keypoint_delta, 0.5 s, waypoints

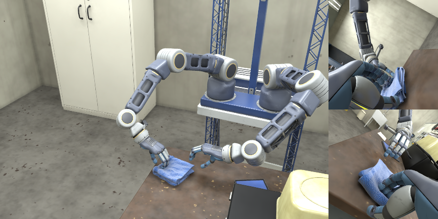R -23 776 998, 19 98 -4, 83 -18 -53, 37, tips 12 14 105, 17 63 105, 4 64 105, -11 64 102. L 121 745 963, -57 81 14, 71 57 -42, 36, tips 12 -15 105, 18 -63 105, 3 -64 105, -11 -64 102. Camera 1618, -1 48 88, 100 1 0

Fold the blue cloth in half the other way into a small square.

R499499500504499499496501503t500500500i501500500m499499500r499500499 L500500500503502498497497502t500500500i499500501m500500500
